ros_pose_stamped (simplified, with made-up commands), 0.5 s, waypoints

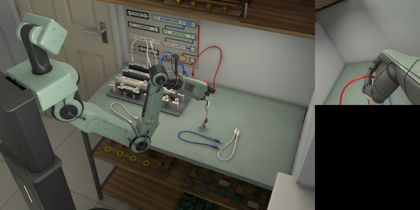R 617 -271 297, 76 9 -65, 8 -100 -5, 0, tips 22 48 128, 25 66 129, 8 54 76, -13 51 68. Base. Camera -414 -946 1249, 55 52 -65, 66 -75 -4
pose: {position: {x: 0.6166, y: -0.2707, z: 0.2969}, orientation: {x: -0.907, y: -0.024, z: -0.418, w: 0.039}}
gripper: {position: 0.0000}
thumb: {thumb_x: 0.0225, thumb_y: 0.0480, thumb_z: 0.1275}
index: {index_x: 0.0249, index_y: 0.0662, index_z: 0.1291}
middle: {middle_x: 0.0081, middle_y: 0.0544, middle_z: 0.0757}
ring: {ring_x: -0.0134, ring_y: 0.0513, ring_z: 0.0676}
base: {forward: 0.0000, left: 0.0000, turn_left: 0.000}

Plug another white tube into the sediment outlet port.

pose: {position: {x: 0.6373, y: -0.3243, z: 0.3074}, orientation: {x: -0.917, y: -0.034, z: -0.397, w: 0.028}}
gripper: {position: 0.0008}
thumb: {thumb_x: 0.0260, thumb_y: 0.0699, thumb_z: 0.1135}
index: {index_x: 0.0294, index_y: 0.0461, index_z: 0.1154}
middle: {middle_x: 0.0081, middle_y: 0.0545, middle_z: 0.0757}
ring: {ring_x: -0.0134, ring_y: 0.0510, ring_z: 0.0674}
base: {forward: -0.0001, left: 0.0000, turn_left: 0.000}
